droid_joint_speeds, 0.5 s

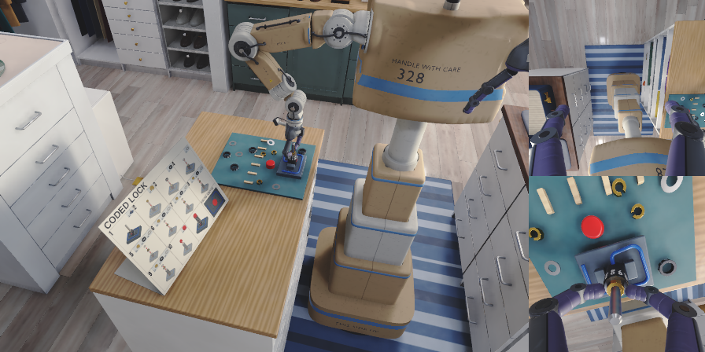R joints 10 83 -105 127 8 -44 -74, 11 -400 85, 0 0 -100, -94 34 0, 24, tips 0 -23 130, 0 18 131. L joints 155 -14 -146 65 -43 85 -97, 396 82 616, 1 0 -100, 0 -100 0, 126, tips 0 75 146, 0 -74 147. Torso joints 737. Base. Camera 1119 -258 1062, -69 -16 -70, -22 98 -1

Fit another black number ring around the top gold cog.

[0.08, 0.55, 0.00, 0.06, -0.15, 0.47, 0.09, 0.61, 0.000, -0.013, 0.001, 0.000, 0.019, 0.000, 0.00, 0.00, 0.00, 0.00, 0.00, 0.00, 0.00, 0.00, 0.000, 0.000, 0.000, 0.000, 0.000, 0.000, 0.000, 0.000, 0.000, 0.000]
